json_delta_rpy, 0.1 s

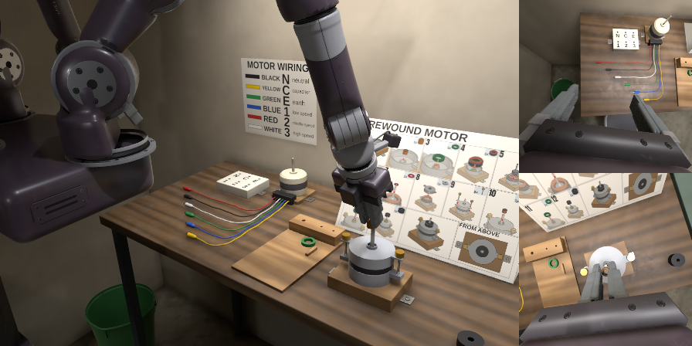R 430 -446 167, 40 -5 -92, -16 -99 -1, 15. L 402 256 293, 48 -11 -87, -22 -98 1, 94. Base. Camera -279 -745 571, 72 58 -37, 61 -79 -5

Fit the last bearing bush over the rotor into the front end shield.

{"right": {"position": {"x": 2.3, "y": -0.7, "z": -0.5}, "grip": 0.00}}
